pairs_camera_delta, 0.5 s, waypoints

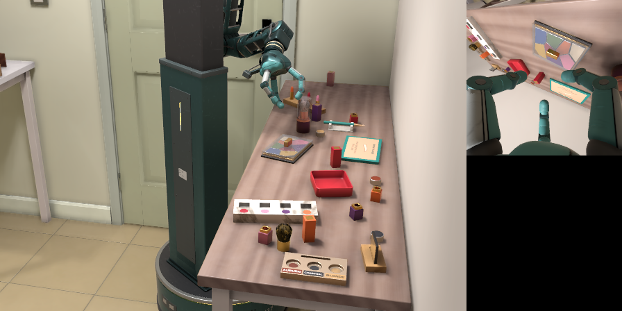R 155 -163 1741, 25 95 -19, 73 -5 68, 64, tips 0 -40 147, 35 20 147, -35 20 147. Base. Camera 710, 0 -91 -41

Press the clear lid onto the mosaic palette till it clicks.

done
